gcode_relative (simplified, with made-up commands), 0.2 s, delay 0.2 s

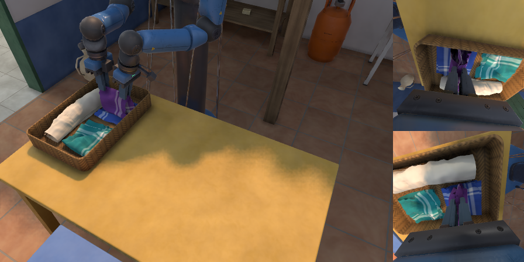R 420 -81 118, 7 0 -100, -100 0 -7, 10. L 420 18 117, 6 -24 -97, 100 -1 7, 11. Base. Camera 1043 638 810, -61 -32 -72, -47 88 2

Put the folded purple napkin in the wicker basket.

T1 G91 G1 X8.7 Y0.5 Z-6.2 A0.0 B0.0 C0.0 S6.0
T2 G91 G1 X8.6 Y-0.1 Z-6.7 A0.0 B0.0 C0.0 S5.0
